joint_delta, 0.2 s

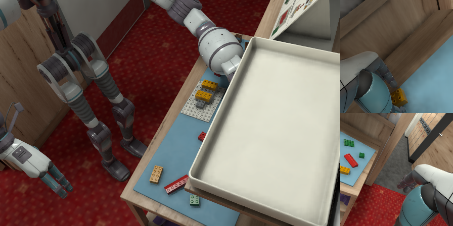R joints -32 66 31 136 49 -63 34, 428 -436 248, 1 0 -100, 100 1 1, 119, tips 21 -14 152, 30 130 154, 6 130 155. L joints 48 25 -46 73 27 -56 29, 827 163 38, 2 0 -100, -99 10 -2, 30, tips 21 -23 153, 22 -92 154, 9 -55 92. Torso joints 567. Base. Camera 1048 -470 1096, -44 40 -80, 78 62 -12

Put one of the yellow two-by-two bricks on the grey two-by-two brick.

R500499501500501500499500t500500500i500500500 L498499501496499506499492t501491499i501509499m500500498 B500500500
